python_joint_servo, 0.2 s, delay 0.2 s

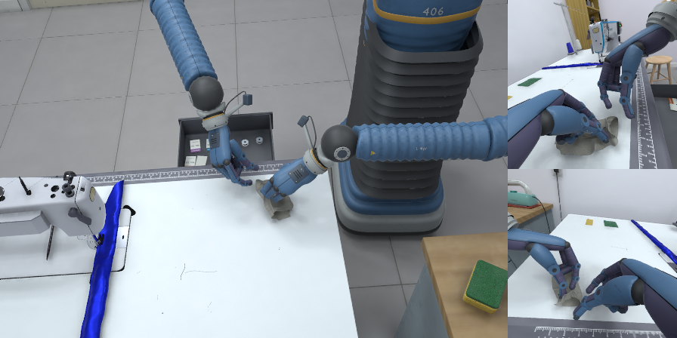R joints 83 98 -87 121 87 -34 51, 568 -517 145, 8 56 -82, 96 -26 -9, 18, tips 16 17 145, 15 64 142, 6 36 80, -9 32 70. L joints 85 -3 -88 85 63 -43 59, 597 -466 123, -31 -40 -86, -72 69 -7, 1, tips 18 -28 144, 15 -54 142, 6 -35 77, -9 -32 69. Torso joints 231. Camera 1383 -429 1148, -64 -6 -77, -3 100 -5
right.servo_j([1.456, 1.719, -1.514, 2.115, 1.517, -0.594, 0.886])
right.gripper.move(0.018)
right.move_thumb(0.016, 0.017, 0.145)
right.move_index(0.015, 0.064, 0.142)
right.move_middle(0.006, 0.036, 0.080)
right.move_ring(-0.009, 0.032, 0.070)
left.servo_j([1.483, -0.061, -1.528, 1.482, 1.094, -0.759, 1.023])
left.gripper.move(0.001)
left.move_thumb(0.018, -0.028, 0.144)
left.move_index(0.015, -0.054, 0.142)
left.move_middle(0.006, -0.035, 0.077)
left.move_ring(-0.009, -0.032, 0.069)
torso.move(0.231)

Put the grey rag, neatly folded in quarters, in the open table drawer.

right.servo_j([1.568, 1.772, -1.714, 2.227, 0.837, -0.421, 1.427])
right.gripper.move(0.016)
right.move_thumb(0.015, 0.019, 0.144)
right.move_middle(0.006, 0.034, 0.079)
right.move_ring(-0.009, 0.032, 0.069)
left.servo_j([1.474, -0.062, -1.534, 1.477, 1.089, -0.753, 1.020])
left.move_thumb(0.015, -0.028, 0.145)
left.move_index(0.015, -0.054, 0.141)
left.move_middle(0.006, -0.034, 0.078)
left.move_ring(-0.009, -0.032, 0.068)
torso.move(0.234)
